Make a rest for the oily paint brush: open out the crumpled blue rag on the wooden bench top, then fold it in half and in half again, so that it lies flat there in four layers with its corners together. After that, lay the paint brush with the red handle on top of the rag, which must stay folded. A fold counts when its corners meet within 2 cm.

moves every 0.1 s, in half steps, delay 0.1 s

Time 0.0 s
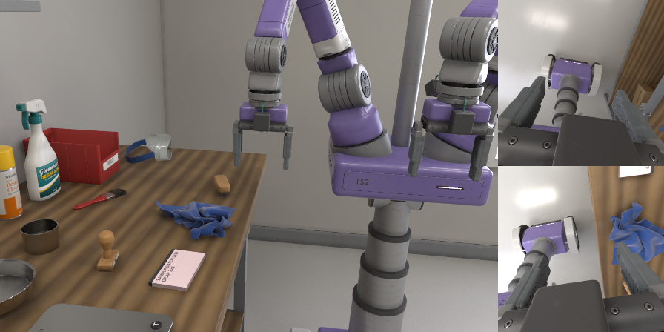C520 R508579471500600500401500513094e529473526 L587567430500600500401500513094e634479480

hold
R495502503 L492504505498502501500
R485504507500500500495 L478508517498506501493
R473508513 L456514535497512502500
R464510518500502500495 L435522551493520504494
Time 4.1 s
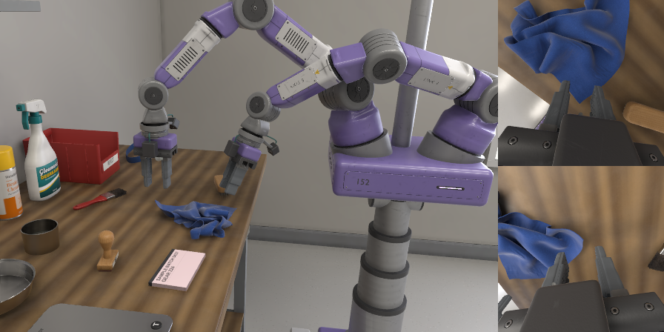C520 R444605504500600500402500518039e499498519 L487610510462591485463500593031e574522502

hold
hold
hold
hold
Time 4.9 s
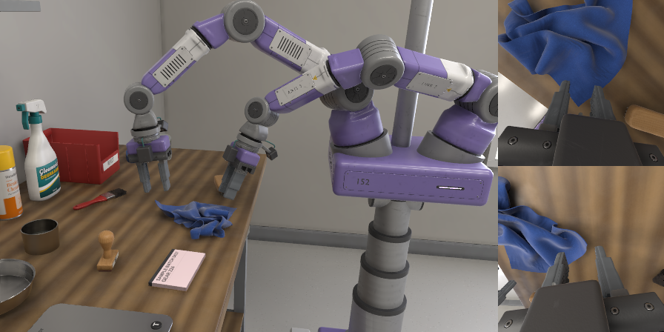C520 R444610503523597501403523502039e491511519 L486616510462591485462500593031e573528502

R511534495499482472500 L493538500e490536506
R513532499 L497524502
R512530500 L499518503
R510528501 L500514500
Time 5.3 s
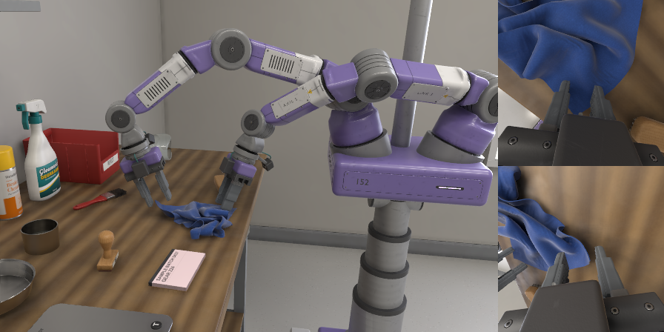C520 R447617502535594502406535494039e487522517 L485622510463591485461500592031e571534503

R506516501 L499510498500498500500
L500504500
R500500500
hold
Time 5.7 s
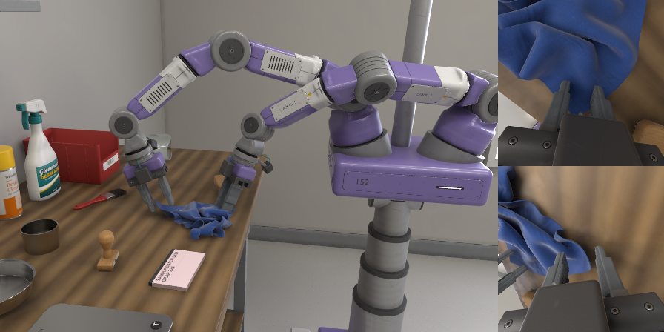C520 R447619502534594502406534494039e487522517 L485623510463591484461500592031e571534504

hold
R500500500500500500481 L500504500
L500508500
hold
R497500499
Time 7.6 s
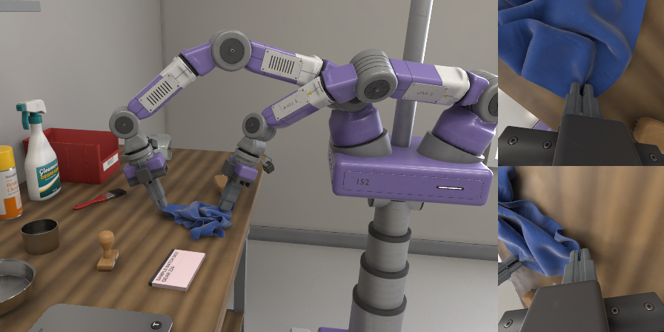C520 R448619502534594502406534494002e487522517 L486623511462591484461500592003e571533504

L503510501499500498500
hold
hold
R498492497500508500500 L501496494500500500500
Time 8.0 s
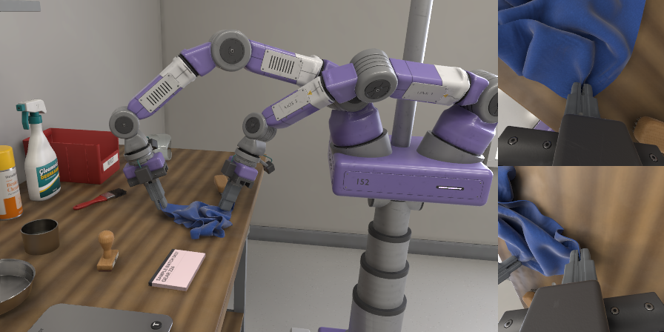C520 R447619502534594502406534494002e487522517 L486623511462591484461500592003e571533504

R497480492500518500500 L501478490501498502500
R496464486500528500500 L497448481500496504500
R496450479500538500500 L498428475500496507500
R494438473500546500500 L499418465501496509500
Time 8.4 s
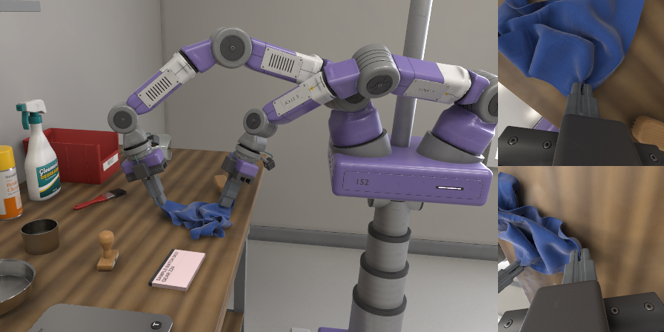C520 R447613500534594497407534509002e489518518 L485616508460590483459499591002e573526501

R491432468500552500500 L501416457501494509500
R490426462500556500500 L500416448501494509500e529452464
R490424459498556501500 L499420443499494510500e531460463
R487422458498556501500 L499422439499494510500
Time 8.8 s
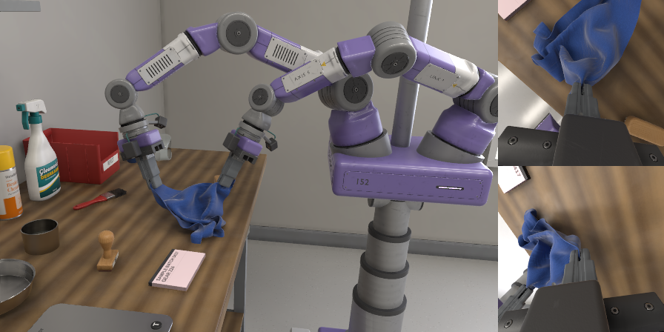C520 R445598492530594484417534544002e493508519 L485598498455587482456495590002e580515494

R487422458500556500500 L499422439499494510500
R488422455500558500500 L498420437499494510500
R487424454500558500500 L499424436501494509500
R488428451500558500500 L498430430501494509500
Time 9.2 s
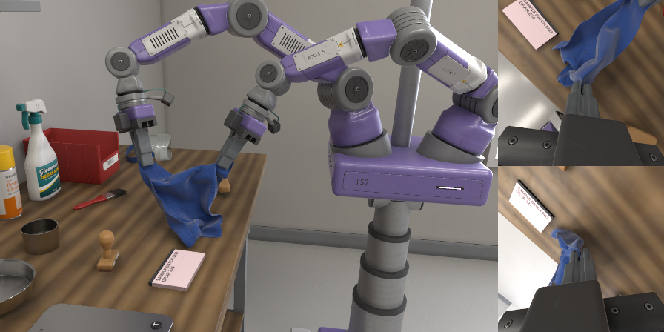C520 R442581483520594473443534575002e499500518 L485581485449584480452492588002e586508488

R487436447500556500500 L496436427499496510500
R486444440498556501500 L494442421499496510500
R485452436498556501500 L494450416499494510500
R486462438500552500500 L495462418499494510500
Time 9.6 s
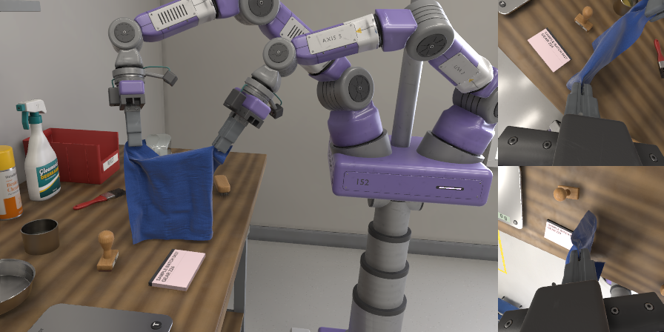C520 R439567471506594467478534592002e504494515 L484567468444580478450488586002e591507482

R488470444500546500500 L496472427500496507500
R491480456500534500500 L495480444499496506500
R492486472498522501500 L498486463
R497494488498512501500 L499494484499498503500
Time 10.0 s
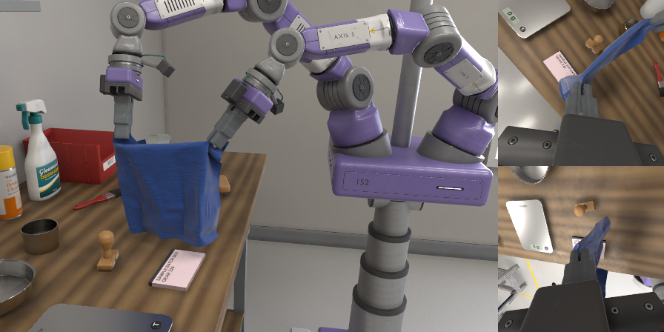C520 R436562460496594466506534594002e506494510 L483561454441577476448486584002e591510478

L500498496
hold
R498500501
hold
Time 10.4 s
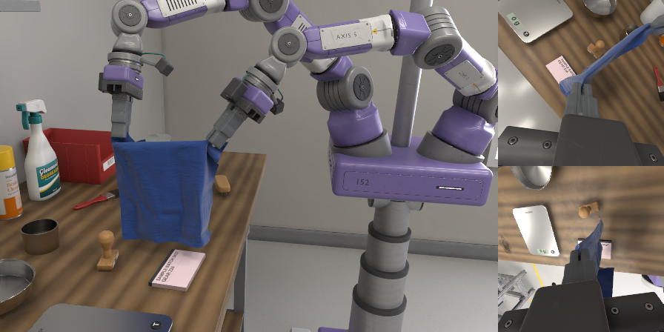C520 R436561459495594466509535593002e506494510 L483561453440576475447486584002e591510478

L500500500
R500500500
hold
hold
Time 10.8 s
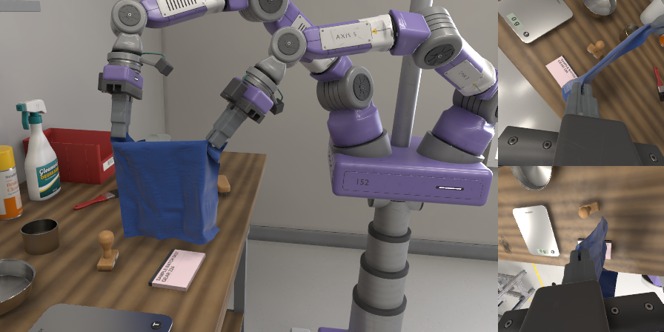C520 R436561459495594466509535593002e506494510 L482561453440576475447486584002e591510478

hold
hold
hold
hold
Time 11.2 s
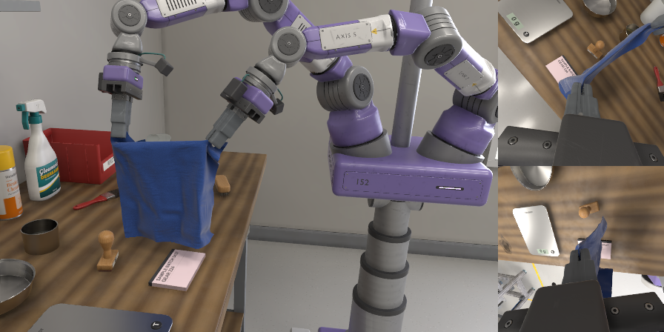C520 R436561459495594466509535593002e506494510 L482561453440576475447486584002e591510478

hold
hold
hold
hold
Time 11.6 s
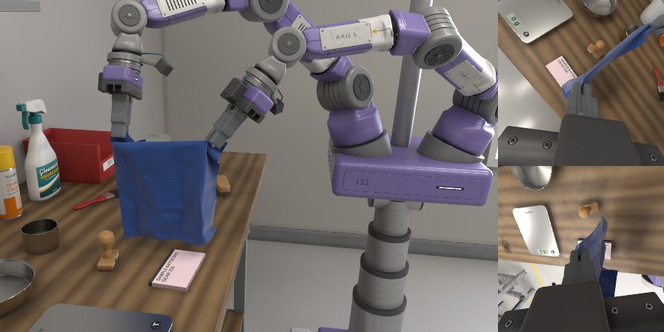C520 R436561459495594466509535593002e506494510 L482561453440576475447486584002e591510478

hold
hold
hold
hold
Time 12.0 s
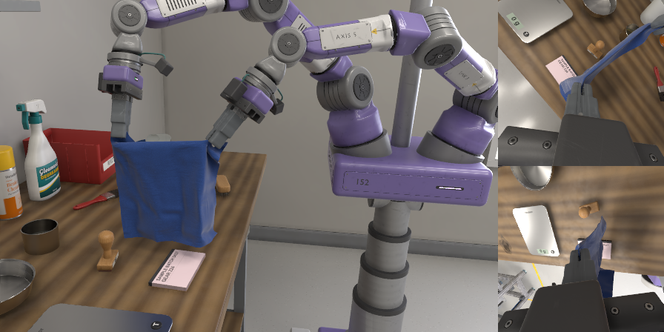C520 R436561459495594466509535593002e506494510 L482561453440576475447486584002e591510478

hold
hold
hold
hold
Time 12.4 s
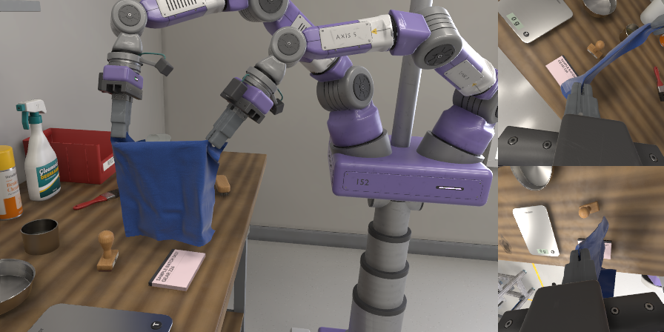C520 R436561459495594466509535593002e506494510 L482561453440576475447486584002e591510478

hold
hold
hold
hold
